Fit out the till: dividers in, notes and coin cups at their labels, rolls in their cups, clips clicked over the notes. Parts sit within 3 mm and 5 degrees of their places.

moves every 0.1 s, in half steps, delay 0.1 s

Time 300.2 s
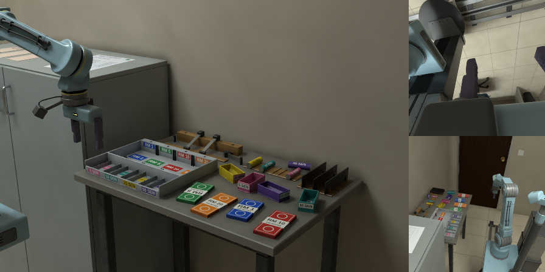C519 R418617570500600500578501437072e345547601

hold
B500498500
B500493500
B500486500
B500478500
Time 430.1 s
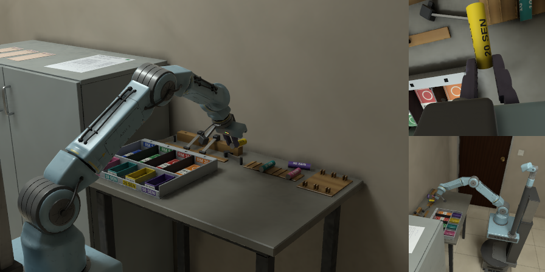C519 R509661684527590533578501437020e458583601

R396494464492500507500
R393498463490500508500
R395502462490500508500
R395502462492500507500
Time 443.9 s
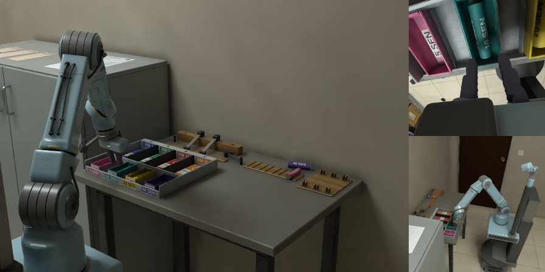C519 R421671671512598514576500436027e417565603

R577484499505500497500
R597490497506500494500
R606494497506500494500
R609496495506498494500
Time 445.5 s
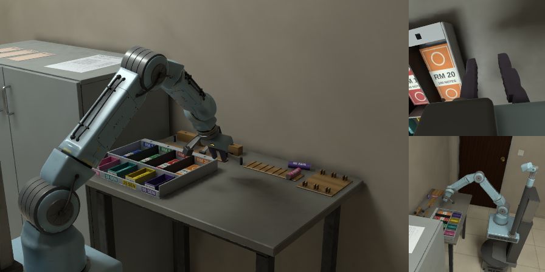C519 R510667668525592531578500437027e463579591

R609498495509500495500
R609500495506500494500
R608504498506500494500
R606506497506500494500
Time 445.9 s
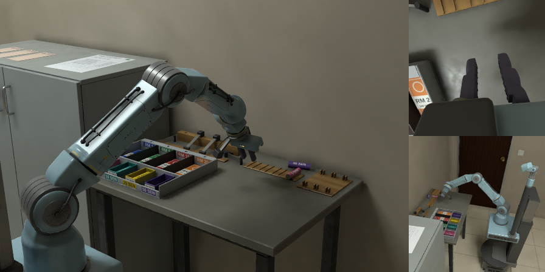C519 R534667667528589536578500438027e475591589

R601508497506500494500
R585512497506500494500
R566514496
R547516499504500498500
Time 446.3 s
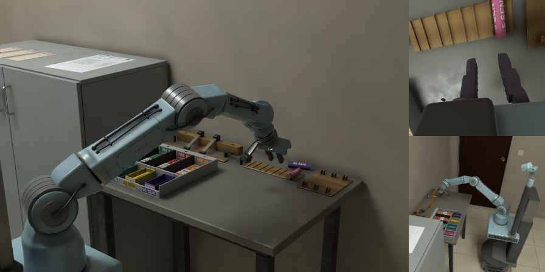C519 R554669666531586540578500438027e484605589

R530518502504500498500
R515516499
R506510499
hold
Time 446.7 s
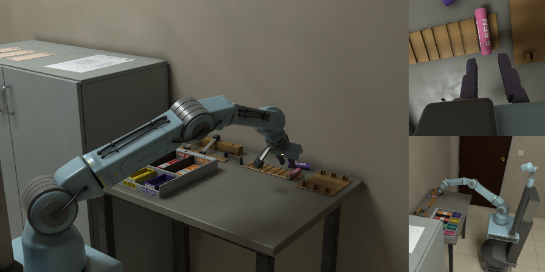C519 R560673666532585541578501438027e486610589

hold
hold
R504508507
R508520511
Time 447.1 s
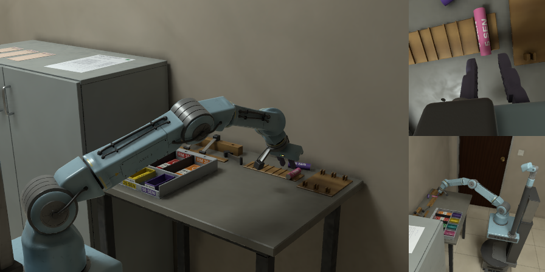C519 R560673666532585541578501438027e487611590

R508532511
R507534508
R506530503
R505524497
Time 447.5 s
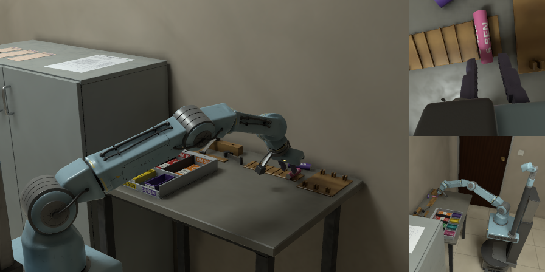C519 R562679668532586541578501438027e488618592

R503514496
R502510499
hold
hold
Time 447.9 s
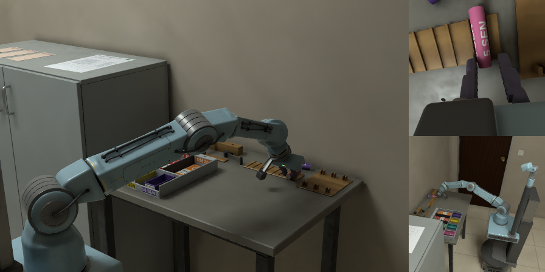C519 R562682668532585541578501438027e488619592

hold
R500500500499500498473
hold
R500500500500500500500
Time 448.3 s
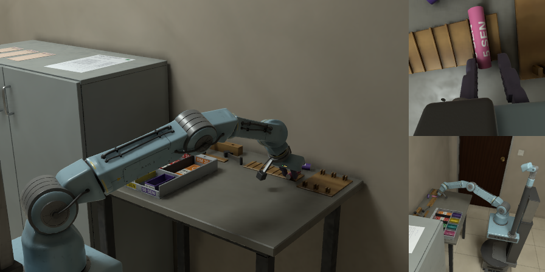C519 R562682668533585541578500438019e488619592

hold
hold
hold
R500494500
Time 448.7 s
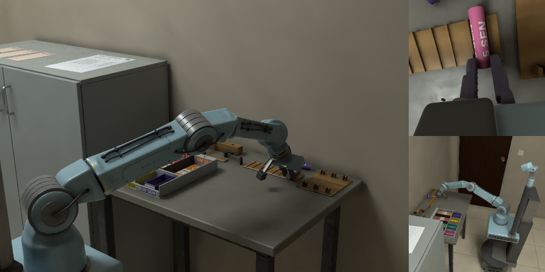C519 R562682668532585541578500438017e488619592

R500480500
R496460500
R489442501
R474432503498500501500
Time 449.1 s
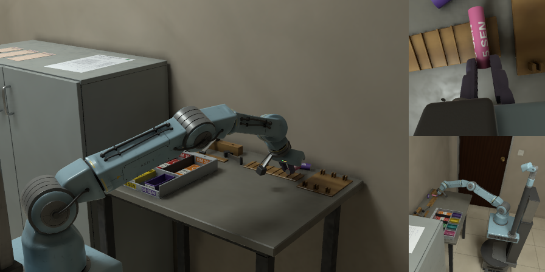C519 R561675668532585541578500438017e487614592

R452432504
R429442507497500504500
R410456511496500505500
R399472512494500506500e452424496
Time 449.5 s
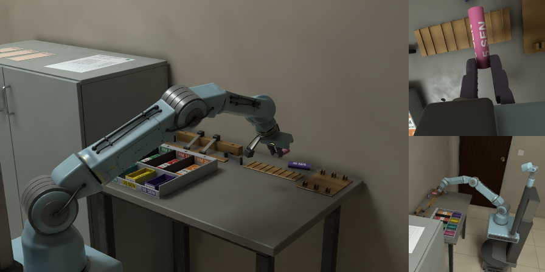C519 R544662670530587538578500438017e479597590

R394482510493500504500e449430498
R392490511493500504500
R391496514496500505500
R393500513496500505500
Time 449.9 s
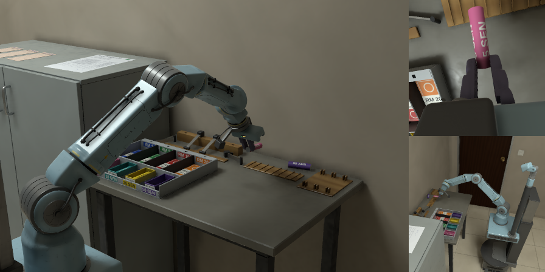C519 R524660672528589535578500437017e467583591

R394502510494500506500
R392500511494500506500
R395500512494502506500
R393500513495500503500
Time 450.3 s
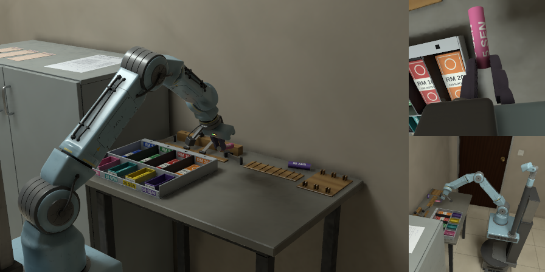C519 R498660675524592530577500437017e454575594

R393500513495500503500
R392498511494500506500
R394500510494500506500
R392500511496500505500
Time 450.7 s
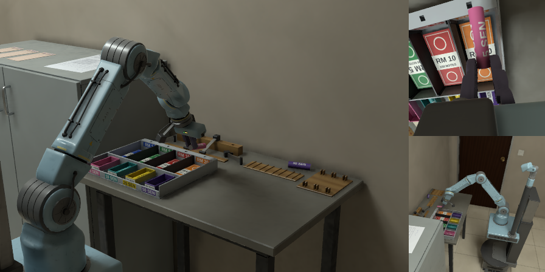C519 R474660677521594527577500437017e442569597

R390500512495500503500
R393502513493500504500
R393500513494502506500e457492512
R392498511496502505500e457494510
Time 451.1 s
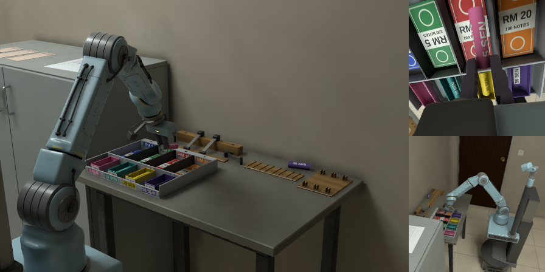C519 R453660680519595523577500436017e430567600

R394500510496500505500
R392502511494500506500
R395502512493500504500
R394504510495500503500
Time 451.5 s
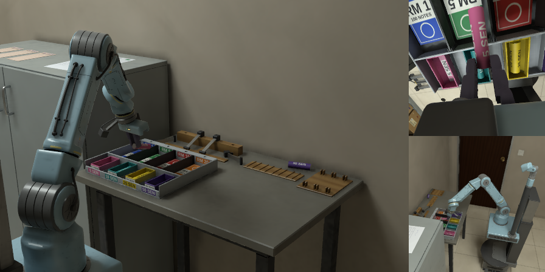C519 R427660682516597518577499436017e420566604

R397506511496500505500
R407508510496500505500
R421510509497500504500
R442512507496500502500
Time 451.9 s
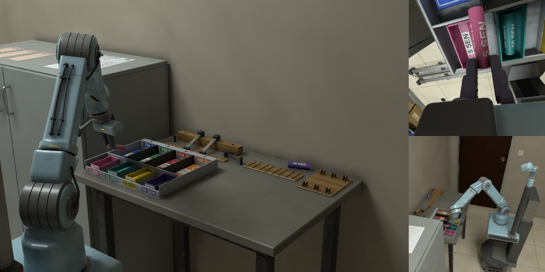C519 R409662684514598516576500435017e411568608

R462514505
R479514503
R488510500501500502500
hold
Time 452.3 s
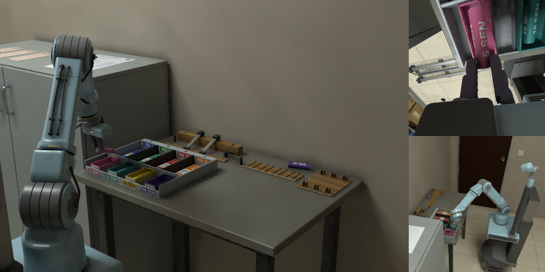C519 R404665685513598515576500435017e409570610

hold
hold
R501508502
R501516502498500501500
R500526500
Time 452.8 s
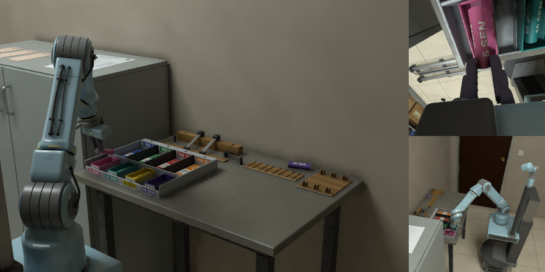C519 R404666685512598515576500435017e409571611

R500532500
R500534500
R500532500
R499524498
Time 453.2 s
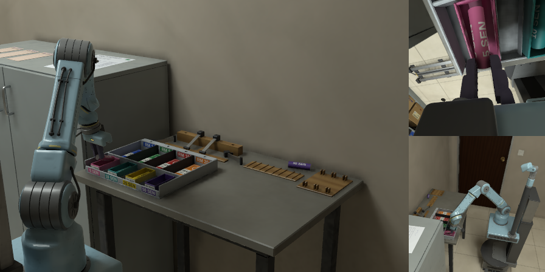C519 R404673685512598514576500435017e409574614

R500514500
R502506499
hold
R500500500
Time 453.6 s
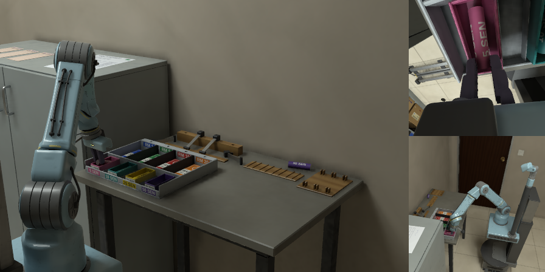C519 R404676685512598514576500435017e408574615

hold
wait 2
R500500500500500500540
R500500500500500500540
R500500500500500500540
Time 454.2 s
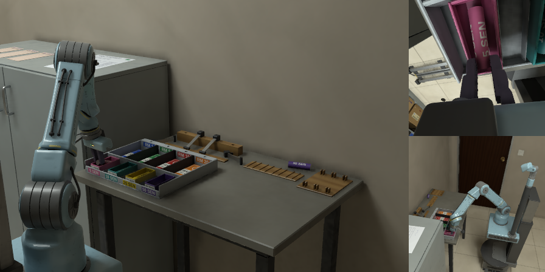C519 R404676685512598514576500435029e408575615

R500500500500500500540
R500500500500500500530
hold
hold
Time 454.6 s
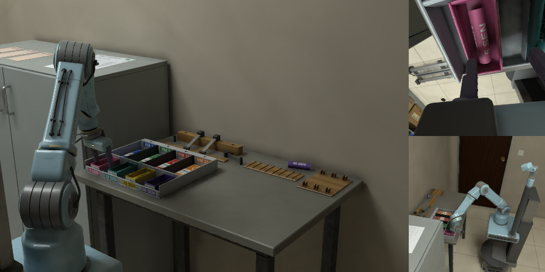C519 R404676685512598514576500435072e408575615

hold
R500492500
R498476501
R504468503499498498500
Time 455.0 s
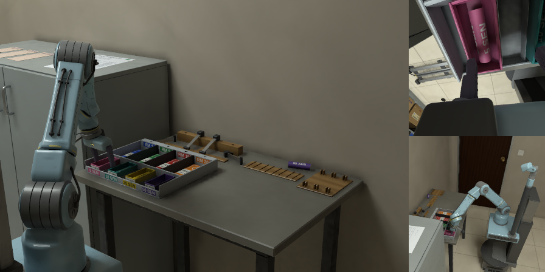C519 R403673685512598514576500436072e408574614

R516468500500492496500
R536478499498484492500
R556484499498476488500
R570490498497472486500
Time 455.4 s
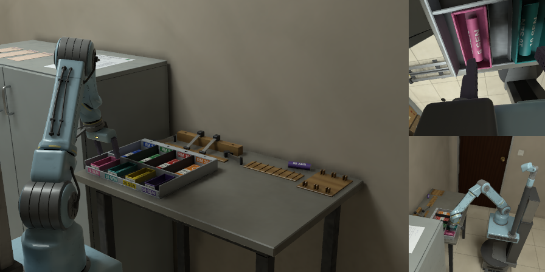C519 R411669685516598515583494444072e411571611

R578492496496468484500
R580494497495468482500
R581496499495468482500
R580498497493468483500
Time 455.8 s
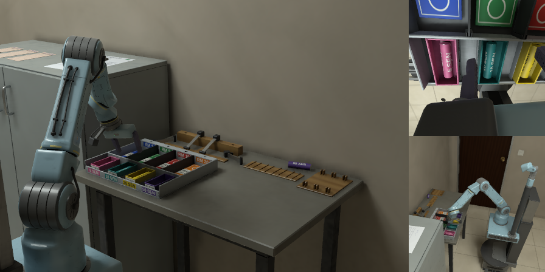C519 R430667684525595516593480470072e417571610

R580498497492468482500e537502496
R579500498492468482500e535504497
R580500497492468482500
R580500497490468482500
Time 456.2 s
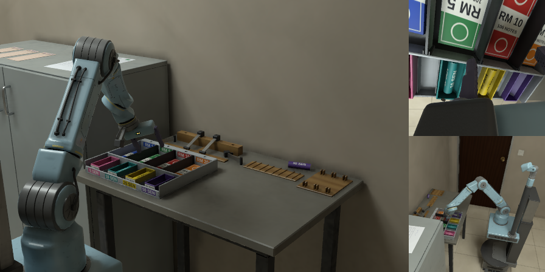C519 R448667683534592518594466495072e424571609

R580498497490470482500
R581498499489470481500
R580498497489470481500
R580500497488470482500
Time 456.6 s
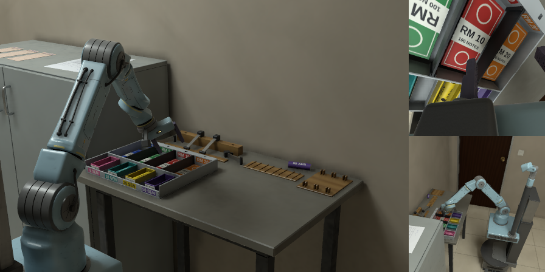C519 R463667683541589519588456516072e430573608

R580500497488470482500
R579498498488470482500
R580496497485472481500
R580498497485472481500
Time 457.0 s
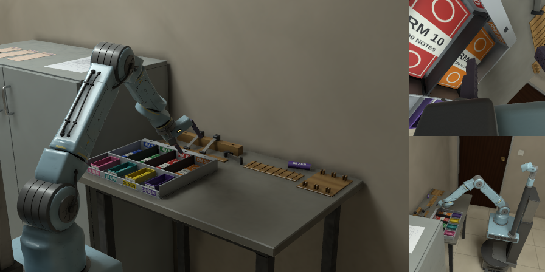C519 R481666682549585520575448540072e437576608

R579500498485472481500
R579498498485472481500
R580500497483474482500
R580500497482474480500
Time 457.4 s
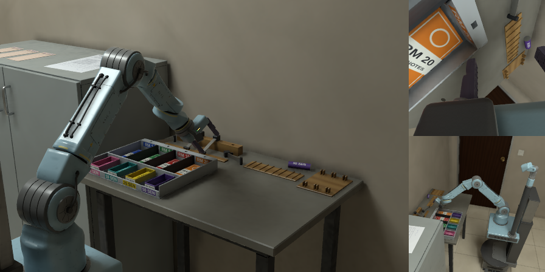C519 R498666682556580520557445561072e443580609

R580496497482474480500
R578498496482474480500
R579498495480474481500
R579498498480474481500
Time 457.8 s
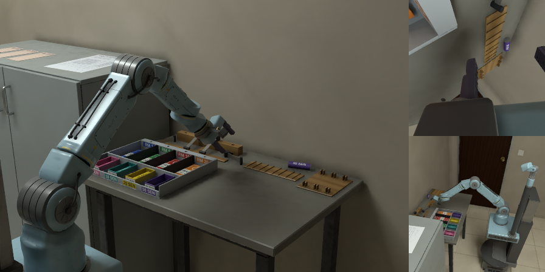C519 R516666681563575521535448578072e450585609

R580498497480476481500
R579498498480476479500
R580498497480476479500
R580498497478478480500
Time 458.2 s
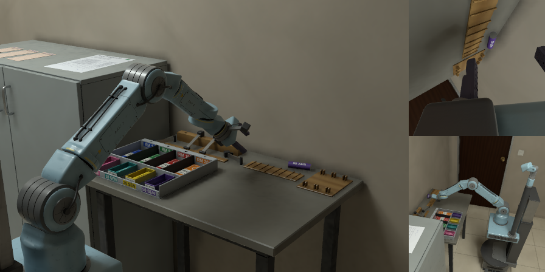C519 R533666680570568522512458590072e457591610

R580500497478478480500
R579500498478478480500
R578500496478478480500
R579504498475480479500
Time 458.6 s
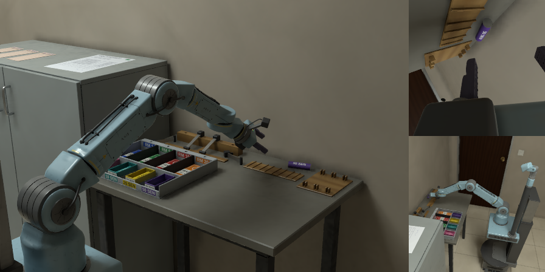C519 R553666679576561523489477597072e465601610

R579508498475480479500
R572510497478482480500
R563512498481486483500
R546514500484488488500
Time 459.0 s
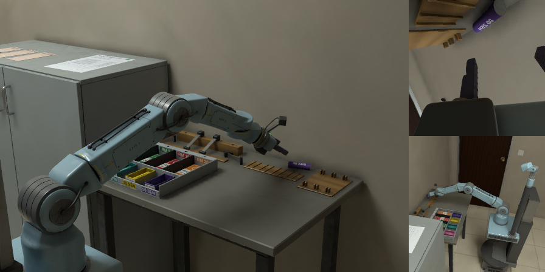C519 R566668679580555523477493597072e472614610

R533518498489492492500
R520516498494496494500
R510514501498498496500
R503508501
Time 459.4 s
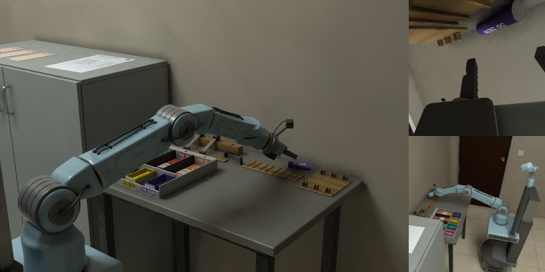C519 R571671679582553523472500596072e475621611

R502502499
hold
R500500500
hold
R503508501
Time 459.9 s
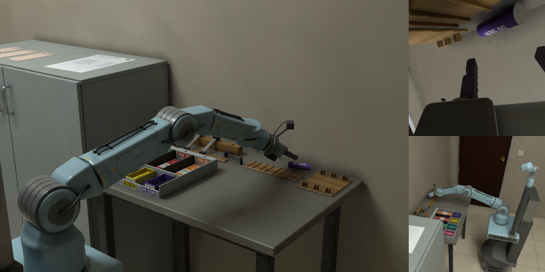C519 R571672679582553524472500596072e475621611

R508520502
R512534505
R515540506
R514536504
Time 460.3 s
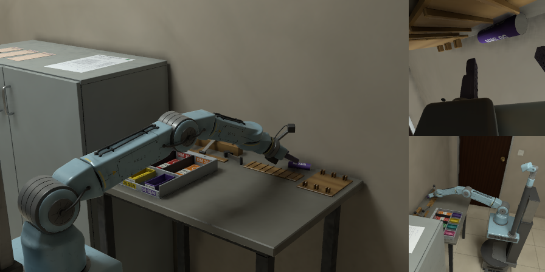C519 R574678680582553523473500596072e477629611

R513530502
R509522504
R506516503
R503506501
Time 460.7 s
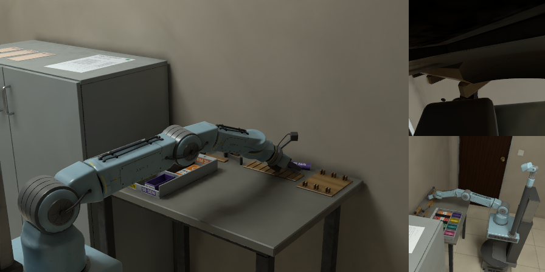C519 R576683680582553524472500596072e478637612

hold
hold
R500500500498500501460
R500500500498500501460
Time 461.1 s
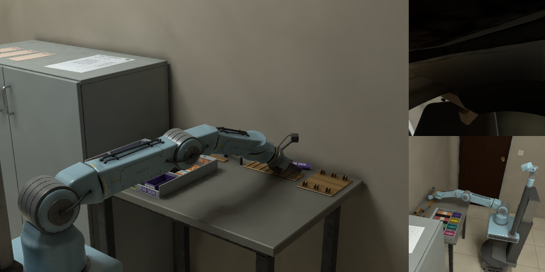C519 R576683680582553523472500596072e478638612

R500502500500500500460
R500502500500500500460
R500502500500500500460
R500500500500500500461
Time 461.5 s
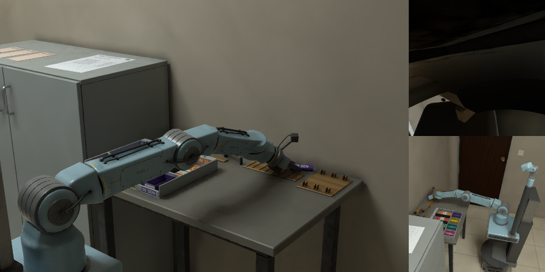C519 R576683680582553523473500596028e478638612

R500502500
hold
hold
hold
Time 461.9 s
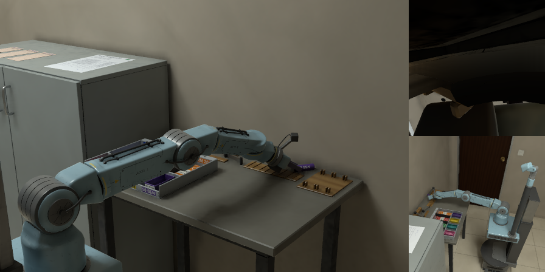C519 R576683681582553524472500596022e478638612

hold
hold
R503490496
R500474496
R497446495
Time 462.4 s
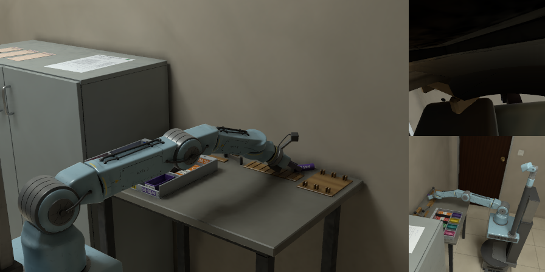C519 R576680680581553523472500596022e478636612

R487426498500498500500
R471424493497496504500
R454432487496494505500e484386475
R439446481496492505500
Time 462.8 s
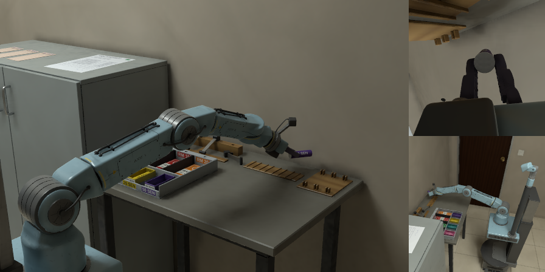C519 R568665678579556525469502595022e475616608

R427458476495490507500
R414470472492488511500
R403478469492488511500
R398488467491486509500
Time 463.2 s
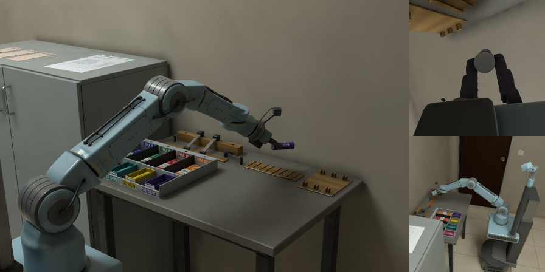C519 R552659672573562528461504592022e466592602

R396498468492486511500
R397502465492486511500
R395502466492486511500
R396502468492484511500
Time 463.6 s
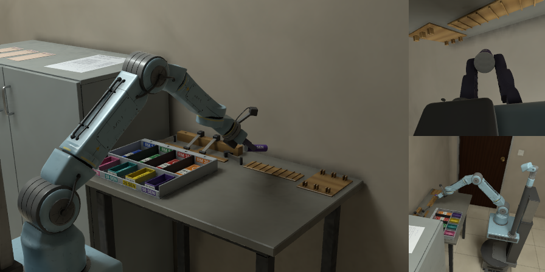C519 R526659664564570533450506586022e455576596

R396502468494484510500
R396502468494484510500e457452467
R395502466494484510500e460456465
R397502465494484510500e458460466
